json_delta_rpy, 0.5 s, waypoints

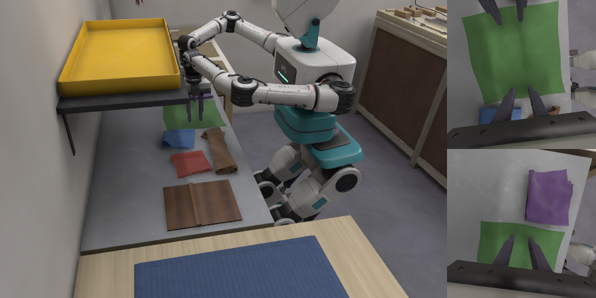R 473 -292 35, 0 0 -100, -100 2 0, 38. L 474 -112 34, 0 0 -100, -100 1 0, 36. Base. Camera 657 1172 756, -19 -80 -56, -97 22 1

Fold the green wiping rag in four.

{"right": {"position": {"x": 1.0, "y": -0.1, "z": -20.9}, "rotation": {"roll": 0.0, "pitch": 0.0, "yaw": 0.1}}, "left": {"position": {"x": -1.4, "y": 0.0, "z": -21.0}}}
